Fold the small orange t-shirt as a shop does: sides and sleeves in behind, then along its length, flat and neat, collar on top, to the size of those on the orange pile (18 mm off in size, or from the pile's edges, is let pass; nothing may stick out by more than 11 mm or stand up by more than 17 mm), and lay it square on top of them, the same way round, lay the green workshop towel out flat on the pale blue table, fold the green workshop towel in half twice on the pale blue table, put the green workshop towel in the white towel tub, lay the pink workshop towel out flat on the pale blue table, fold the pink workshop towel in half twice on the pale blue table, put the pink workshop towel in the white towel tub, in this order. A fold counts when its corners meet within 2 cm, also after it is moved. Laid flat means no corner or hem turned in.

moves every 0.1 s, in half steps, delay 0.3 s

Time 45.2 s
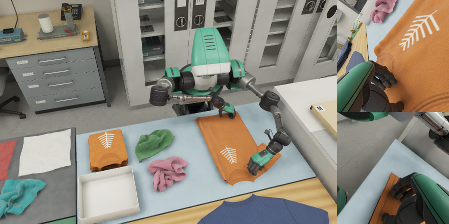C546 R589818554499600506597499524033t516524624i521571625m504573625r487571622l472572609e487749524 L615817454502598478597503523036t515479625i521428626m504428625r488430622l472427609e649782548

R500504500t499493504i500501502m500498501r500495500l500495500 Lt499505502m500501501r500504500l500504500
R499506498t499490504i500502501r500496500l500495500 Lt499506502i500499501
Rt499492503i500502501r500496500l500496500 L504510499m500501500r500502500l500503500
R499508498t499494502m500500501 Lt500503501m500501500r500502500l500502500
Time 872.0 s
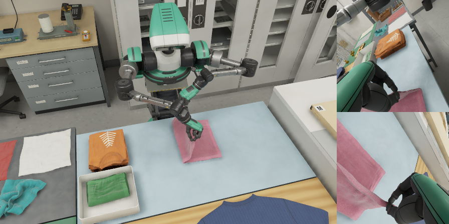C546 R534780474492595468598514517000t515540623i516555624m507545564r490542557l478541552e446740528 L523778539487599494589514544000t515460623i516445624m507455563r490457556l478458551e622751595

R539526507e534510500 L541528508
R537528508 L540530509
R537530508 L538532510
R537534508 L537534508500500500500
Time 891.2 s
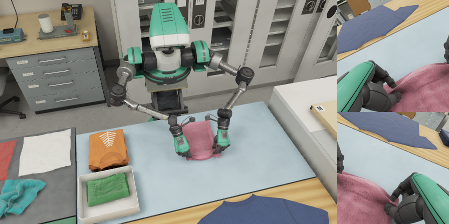C546 R528816477529596503518497402000t519538623i516558623m506545563r490543556l478542551e430750528 L563815483471595492482503598000t518461623i518443625m506455562r490457556l478458551e616765585

R498476505497500499500 L500478506497500499500
R498480507 L500478506
R498484505 L500484506
R497488503 L500488504
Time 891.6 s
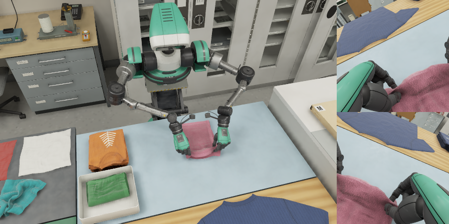C546 R528811478529596502518496402000t519539623i516558623m506545563r490543556l478542551e429748529 L563810484472595491482503598000t518461623i518443625m506455562r490457556l478458551e617763586

L501494504
L501498502
R501500502
hold
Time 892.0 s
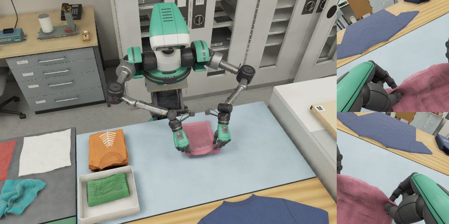C546 R527808479530595501518495402000t519539623i516558623m506545563r490543556l478542551e428747529 L563807485472596490482505598000t518461623i518443625m506455562r490457556l478458551e618762587

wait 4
R499500498 L499500498 B499500500
R502500493 L502500493 B497500500
R502500489e508494499 L502498489 B494500500
R503498486 L503496484 B492500500
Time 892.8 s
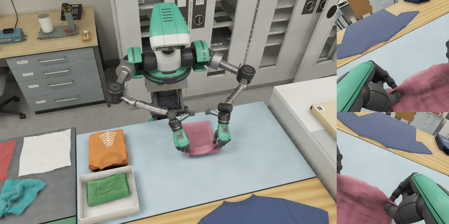C546 R527808479530595501518495402000t519539623i516558623m506545563r490543556l478542551e428747529 L563807485472596490482504598000t518461623i518443625m506455562r490457556l478458551e618762587

R501496480 L504496482 B489500500
R502500478 L504500477 B488500500
R505500473 L505500473 B486500500
R506498470 L504498471 B485500500
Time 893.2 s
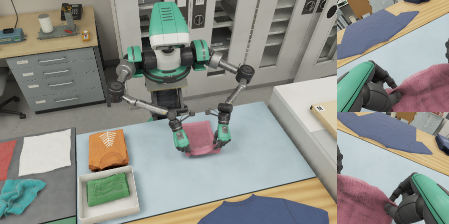C546 R527808479530595501518495402000t519539623i516558623m506545563r490543556l478542551e429747531 L563807485472596491482504598000t518461623i518443625m506455562r490457556l478458551e616762588

R505500468 L505498468 B483500500
R505498468 L506498470 B483500500
R506498470 L505498468 B483500500
R505498468 L507500468 B484500500
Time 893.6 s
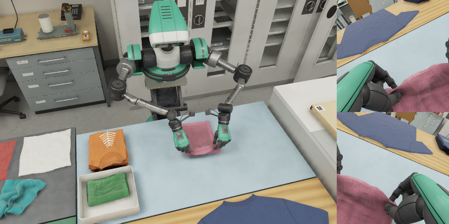C546 R527808479530596501518496402000t519539623i516558623m506545563r490543556l478542551e431748537 L563807485472596491482504598000t518461623i518443625m506455562r490457556l478458551e612763590

R505500468 L507500468 B484500500
R504500471e520498497 L506498470 B485500500
R505500473 L505498473e487496481 B486500500
R504498477 L502498478e487496483 B487500499
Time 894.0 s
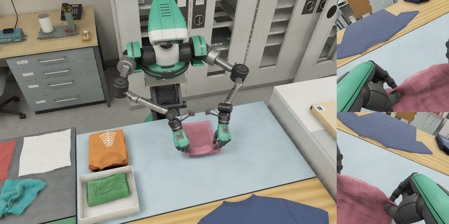C546 R527808479530596501518496402000t519539623i516558623m506545563r490543556l478542551e434749543 L563807485472596491482504598000t518461623i518443625m506455562r490457556l478458551e608764592

R503498480 L506500481e491494486 B489500500
R503500484 L503500484 B491500500
R502500489 L502500489 B494500500
R501500491
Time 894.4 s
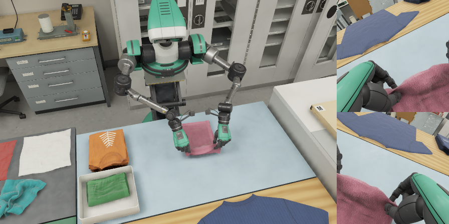C546 R527808479530596501518496402000t519539623i516558623m506545563r490543556l478542551e436749548 L563807485472596491482504598000t518461623i518443625m506455562r490457556l478458551e604763593

L499500498
hold
hold
L500498500
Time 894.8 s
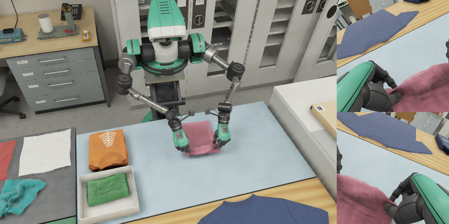C546 R527808479530596501518495402000t519539623i516558623m506545563r490543556l478542551e437749549 L563807485472596491482504598000t518461623i518443625m506455562r490457556l478458551e603763594

hold
hold
hold
R499494503 L499494503
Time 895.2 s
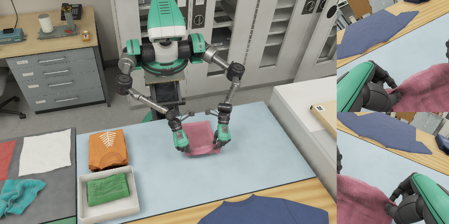C546 R527808479530596501518495402000t519539623i516558623m506545563r490543556l478542551e437749549 L563807485472596491482504598000t518461623i518443625m506455562r490457556l478458551e603763594

R498486507497500499500 L498486507497500499500
R499478513496500500500 L500478513496500500500
R498474518494500500500 L500474517494500500500
R499470520493500498500 L501470519494500500500
R498470522493500498500 L498468522493500498500
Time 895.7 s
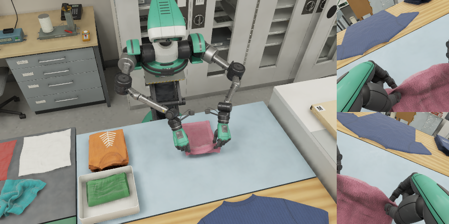C546 R527806480530595500518494402000t519539623i516558623m506545563r490543556l478542551e436748549 L563805486472596489482506598000t518461623i518443625m506455562r490457556l478458551e604762595

R496470523493500498500 L498470524493500498500
R496472525493500498500i502486495 L496472525493500498500
R495474527493500498500 L497476527493500498500
R496478529493498498500 L497478527493500498500
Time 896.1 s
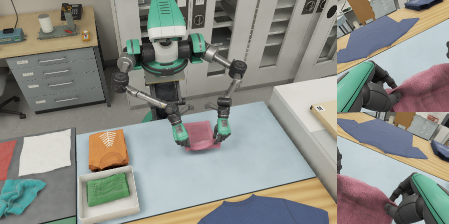C546 R527800484531595495518489402000t519539623i516558623m506545563r490543556l478542551e431745550 L563799490473595484482511598000t518461623i518443625m506455562r490457556l478458551e608761599

R494480530493498498500e478488504 L498480530491500499500
R495482532491500499500e479486506 L497480531491500499500
R493484534491500499500e479488506 L495482534491500499500
R494482536490500497500 L496482536490500497500
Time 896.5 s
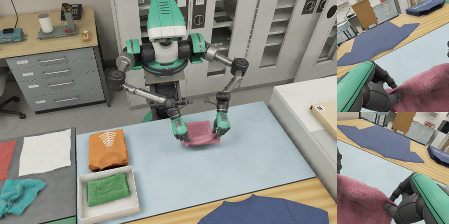C546 R526795489532594490519483403000t519539623i516558624m506545563r490543556l478542551e427743551 L562795495474594479482517597000t518461623i518443625m506455562r490457556l478458551e612760604

R492486537491500499500 L495488538490500497500t499484494
R494486536491500499500 L494488536491500499500
R492490537491500499500 L494490536491502499500
R493494539490500497500 L496494536491502499500
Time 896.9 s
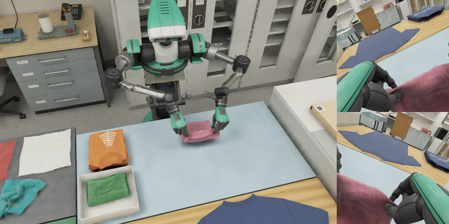C546 R525792496533593484518477404000t519539623i516559624m506545563r490543556l478542551e422742552 L562791502476593473482523595000t518461623i518443625m506455562r490457556l478458551e615760611

R492500537489500498500 L496498536489500498500
R494506536489500498500e491502503 L496504536489500498500
R494512536489500500500 L494510536490500497500
R496514536489500500500 L496514536490500497500
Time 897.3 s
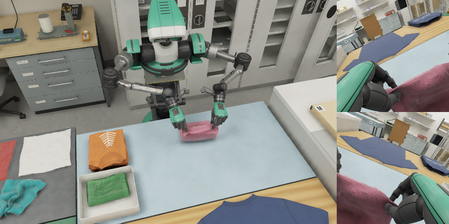C546 R523791503535591477517470406000t519539623i516559624m506545563r490543556l478542551e418742553 L561790509476591466482530594000t518461623i518443625m506455562r490457556l478458551e618759618

R496520536491500499500 L496520536490500497500
R495520534490500497500 L497522533489500498500
R495520532490500497500 L495522532491500499500
R497522531491500499500 L496520529491500499500
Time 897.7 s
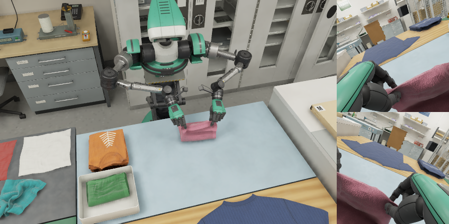C546 R523793510536589470517463409000t519540622i516559624m506545563r490543556l478542551e417744553 L560793516478589460483537591000t518460623i518443625m506455562r490457556l478458551e620760625

R496524529491500499500 L497522527493500498500
R495526527493500498500e502514499 L497526527493502498500
R496524523493500498500 L496526525493500498500
R497522520494500500500 L498524522493500498500
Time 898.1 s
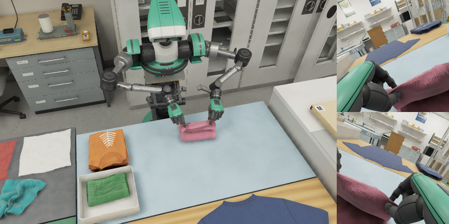C546 R522798516537586465517457411000t519540622i516559624m506545563r490543556l478542551e416748553 L559797521479586454483543589000t518460623i518442625m506455562r490457556l478458551e621760630

R498520518496500500500 L497518516
R498514511496500500500 L500514511497500499500
R498508507 L498506505
L499502503
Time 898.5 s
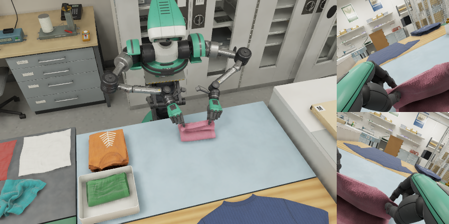C546 R521802520537584461516453413000t519540622i516559624m506545563r490543556l478542551e416751553 L558802525479584450484547587000t518460623i518442625m506455562r490457556l478458551e621761634

hold
hold
hold
hold
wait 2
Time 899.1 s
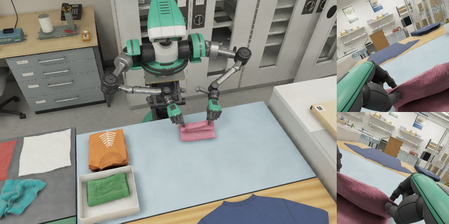C546 R521803521538584460516452414000t519540622i516559624m506545563r490543556l478542551e417752553 L558802526480584450484548586000t518460623i518442625m506455562r490457556l478458551e621761634

hold
R501494497 L501494497
R502486493503500501500 L502488495
R503478486504500500500 L504482488503500501500
R504474482504500500500 L505478483505500502500
R506472476506500500500 L505474479507500502500
R506470475507500502500e502474499 L504472477507500502500
R505472473507500502500e504474499 L506472475e497492480
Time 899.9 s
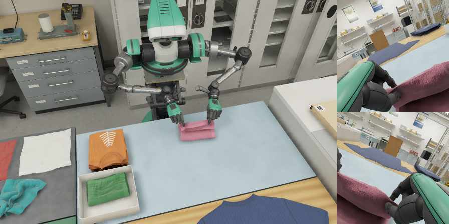C546 R522801519537585462517454413000t519540622i516559624m506545563r490543556l478542551e416750553 L559800524479584451483547587000t518460623i518442625m506455562r490457556l478458551e621761633

R507474472507500502500e506478500 L506476475505500502500e498490477
R508480469507500502500e508484499 L505478473507500502500
R507484468509500501500 L506482470509500501500
R504486464509500501500 L505484468509500501500i501518493
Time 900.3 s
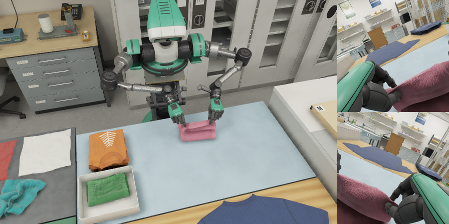C546 R523795514536587466517458411000t519540622i516559624m506545563r490543556l478542551e417746553 L560795520478586454483543589000t518460623i518442625m506455562r490457556l478458551e621759629

R505486462509500501500 L505484466510500503500
R504488460510500503500 L504486464510500503500
R504490460510500503500 L506488464509500501500t500483493
R505494462509500501500e514488497 L507492466509500501500i503518492
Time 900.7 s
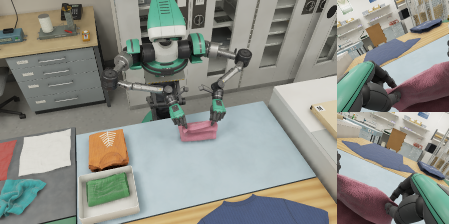C546 R524792507536589471517464409000t519540622i516559624m506545563r490543556l478542551e418743553 L561792514477589460483537591000t517461623i516443625m506455562r490457556l478458551e620759623

R505496462509500501500 L505494468509500501500
R505504462509500501500 L506500470509500501500
R506510464509500501500 L504504471509500501500
R505516468509500501500 L505510473507500502500
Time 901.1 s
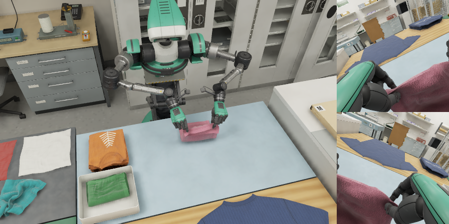C546 R525791500534591477518470406000t519540623i516559624m506545563r490543556l478542551e421741552 L562790507476591466483531594000t517461623i516443625m506455562r490457556l478458551e618759616

R504516471507500502500 L504510477507500502500
R503514480504500500500 L503508484
R501510485503502501500 L502506489504498500500i503518493
hold
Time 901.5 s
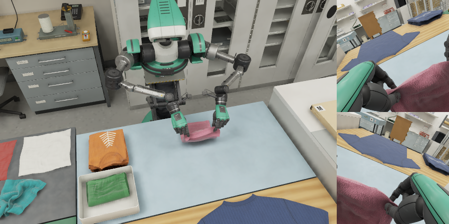C546 R526793493533593483518476405000t519539623i516559624m506545563r490543556l478542551e425743551 L562791501475592471483525595000t517461624i516443625m506455562r490457556l478458551e615759611

hold
R500500500
hold
hold
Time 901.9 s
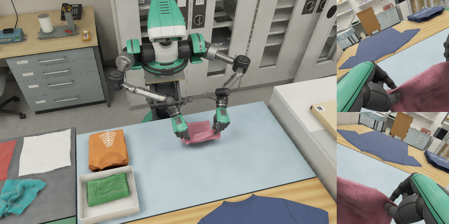C546 R527795490533593485518478404000t519539623i516559624m506545563r490543556l478542551e426743551 L563793499475593474482522596000t517461624i516444625m506455562r490457556l478458551e614760609

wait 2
R498496507 L500496504
R497492514497500499500 L500494511497500499500
R496488523495500498500 L498490518496500500500
R495488527495500498500e484490504 L494490524494502500500
R493490532493500498500 L493490528493502498500
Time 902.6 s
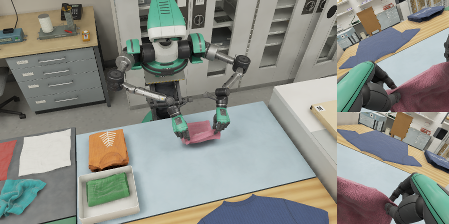C546 R526795491533593484518478404000t519539623i516559624m506545563r490543556l478542551e426743551 L563792500475593473482523596000t517461624i516444625m506455562r490457556l478458551e615760610

R494494536493498498500 L495494532493500498500
R495498538491498499500 L495496534491500499500
R494500536491500499500 L494500536491500499500
R495506538491500499500 L494506536490500497500
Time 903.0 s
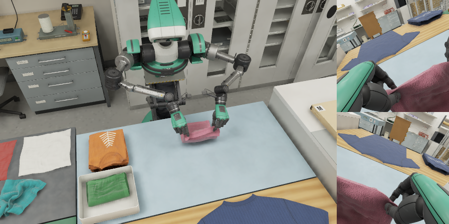C546 R525793497534592480518473405000t519540623i516559624m506545563r490543556l478542551e422742552 L562791505476592469482527595000t517461624i516444625m506455562r490457556l478458551e617760615

R495512538489500498500 L494512536490500497500
R494516536489500498500e488512502 L496518536489500498500
R494520536489500498500e494512502 L496520536489500498500
R495520534489500500500 L496522536489500498500
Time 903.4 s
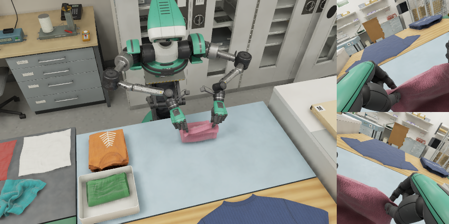C546 R524794504535590474517466408000t519540623i516559624m506545563r490543556l478542551e419744552 L561792512477590462483534592000t517461624i516444625m506455562r490457556l478458551e619760622

R495522532489500500500 L495522534490502497500
R493524528491500499500 L494526530491502499500
R493524526493500498500 L493526528493500498500
R494524524493500498500 L494526525493500498500
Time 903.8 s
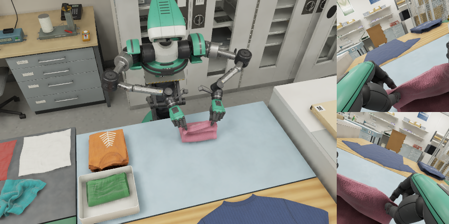C546 R524798511536587467517459411000t519540622i516559624m506545563r490543556l478542551e418747553 L560796519478587456483542589000t517461624i516443625m506455562r490457556l478458551e621760629

R497524520493500498500 L496524523493500498500
R497518516 L497520516
R498512511496500500500 L498514511496500500500
R498506507 L500506506
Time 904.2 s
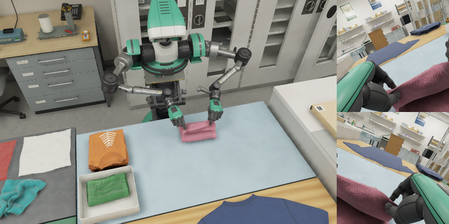C546 R522803516538585462517454413000t519540622i516559624m506545563r490543556l478542551e417752553 L559801524479585451484546587000t517461623i516443625m506455562r490457556l478458551e621761633

Re504496499
L500498500
hold
hold
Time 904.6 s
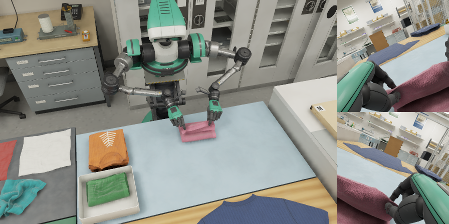C546 R522804517538584461516452414000t519540622i516559624m506545563r490543556l478542551e417753553 L559803525479584449484548586000t517461623i516443625m506455562r490457556l478458551e621761634

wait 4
R499502503 L499502503
R498504505497500499500 L498504507
R496508512496500500500 L498508511497500499500
R495508515496502500500 L497510514495498498500
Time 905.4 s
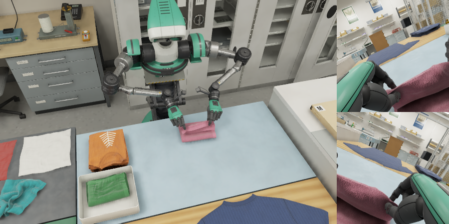C546 R522804517538584461517452414000t519540622i516559624m506545563r490543556l478542551e418752553 L559803525479584449484548586000t517461623i516443625m506455562r490457556l478458551e621761634

R496512518496502500500 L495514517495498498500
R496514518496500500500 L495516517495500498500
R494516519493500498500 L497518516495500498500
R494514519493500498500 L497518516493500498500
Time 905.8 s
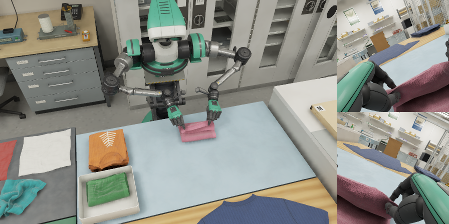C546 R522806520538583458516450415000t519540622i516559624m506545563r490543556l478542551e418754553 L558805527480582447484551585000t517461623i516443625m506455562r490457556l478458551e621762635

R496514518493500498500 L497516514
R498510518493500498500 L498514511496500500500
R497510514e504504499 L499512509496500500500
R497508510496500500500i503484494 L499510509496500500500
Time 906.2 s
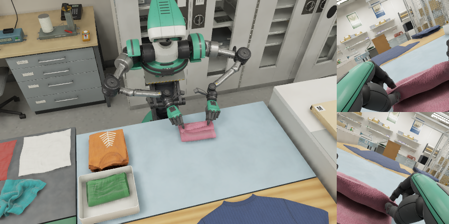C546 R521809523539580455515446417000t519540622i516559624m506545563r490543556l478542551e418758553 L557808530481581444484554583000t517461623i516443625m506455562r490457556l478458551e621763637

hold
hold
Rt498513495
hold
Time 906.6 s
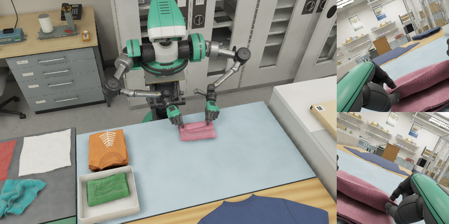C546 R520811525539579452515443419000t519540622i516559624m506545563r490543556l478542551e418759553 L557810532481579442485556581000t517461623i516443625m506455562r490457556l478458551e621763638

hold
R499498503503500501500 L500498500502500499500t500486495i503515494
R497498503505500502500t498513495 L501498502504500500500t500488496i503514495
R496498501507500502500 L501496502505500502500t499492497i501510496m500500502r500501502l500501501
R496498501507500502500 L501496504505500502500t498500500i499503499m500501504r500501503l501502505
R497496503507500502500t498508497i502488496m500500502r500499502l500499501 L501496504507500502500t498507501i499496500m500501509r500502508l501502507
R497494503507500502500t496497500i500497499m500499507r500498506l500499503 L500496504506500500500t499505501i500497500m500501506r500501505l501501506
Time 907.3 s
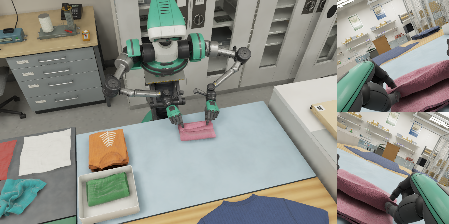C546 R520811526539580454516445418000t519541622i516560624m506545563r490543556l478542551e418758553 L557810532481580443484554582000t517461624i517443625m506455562r490457556l478458551e621763638

R497494503507500502500t496489502i499504501l501497506 L500496504506500500500t498509500i499493500
R500496504506500500500t496490502m500499508r500499507l501498507 L500496504504500500500t499503500i499497500m500500502r500500502l500500502
R500496504t497488501i499508501 L500496504t499506500i499494500m500500502r500501503
R500496506500500500500t499496500i499503500r500499503 L500496504t500501500i500498500m500500502r500500502
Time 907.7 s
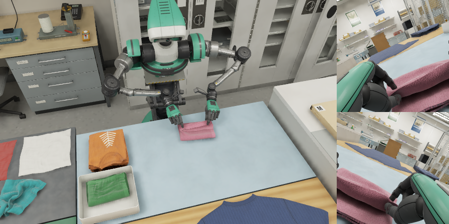C546 R519810526538583458516449415000t518537623i516560625m507544567r490541560l478540553e417757553 L557809533480582447484551585004t516467625i516439625m506457570r490459563l479461558e622762638

R498494507496500501500t500495500i500505500m500501502 L498494507497500499500t500505500i500495500m500500502r500500502
R498494507t501500500i500501500 L498494507t500502500i500498500m500500502r500500501
R498492507497500499500t500495500i500505500 L498494507497500499500t501506500i500494500
R498490507497500499500t500498500i500502500 L498492507498500501500t501502500i500498500
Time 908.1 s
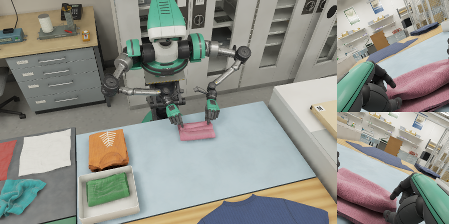C546 R519809527538583459516451414014t514526624i515566625m507543573r490540566l479539559e417757553 L557809534480583448484549585012t515472625i515434625m507457573r490460565l478461559e622761639

R498486507t500495500i500505500 L498486507t500505500i500495500
R498478507t500498500i500502500 L498478507t500502500i500498500
R498462507502500499500t500496500i500504500e498476501 L500462506t500505500i500496500
R498454507i500503500 L500452504503500501500t500503500
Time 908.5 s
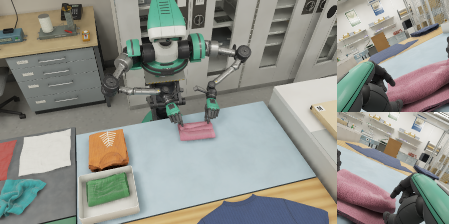C546 R519808529538582458516449415020t515523624i515570626m507544574r490540566l479539559e416756553 L557807535480582447484551584019t515477625i515429625m507457574r490460566l478461559e622760640

R500464504503500501500 L500464504
L499484503
hold
hold
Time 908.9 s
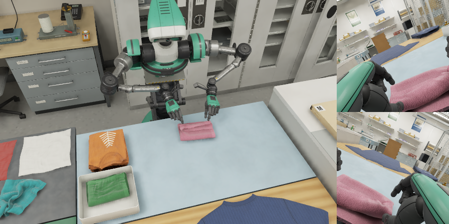C546 R519801530538583458516450415026t515519624i515575626m507544574r490540566l479539559e415752554 L557800536480583447484550585025t515481625i515425625m507457574r490460566l478461559e622757642

hold
R500498500503500501500t501499500i500501500 L499500498504500500500t500501500i500499500
R501498497507500502500t501498500i500502500 L500500496509500501500t500502500i500498500
R502496493513500501500t500498500 L503498490513500501500t500502500i500498500
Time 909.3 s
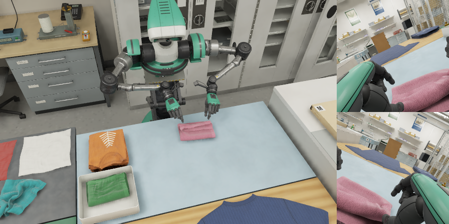C546 R519800530537583459516451415026t515519624i515575626m507544574r490540566l479539559e415752554 L557799536480583448484550585026t515481625i515425625m507457574r490460566l478461559e622757642

R503496490518500504500t500498500i500502500 L504498488518500502500t500502500i500498500
R503496490521500505500t500497500i500502500 L504496488522500502500t500503500i500497500
R503496490524500506500i500502500 L503496486525500504500i500498500
R502496489525502506500t500497500i500503500e502478499 L503496486525500504500t500503500i500497500
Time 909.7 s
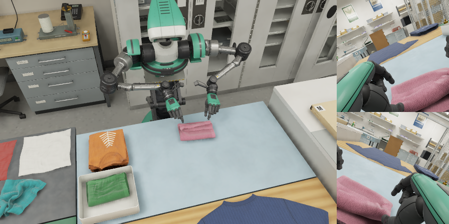C546 R519800529537586464517456412029t515517624i515577626m507544574r490540566l479539559e415751554 L557799535479586453483544588028t515483625i515423625m507457574r490460566l478461559e622757640

R502496489525502506500 L503498486525500504500e496498467
R502498489525500506500t500497500i500503500 L503498486525500504500t500503500i500497500
R502498489525500506500 L503498486525500504500
R503498486525500504500t500496500i500504500 L501498487525500504500t501504500i500496500
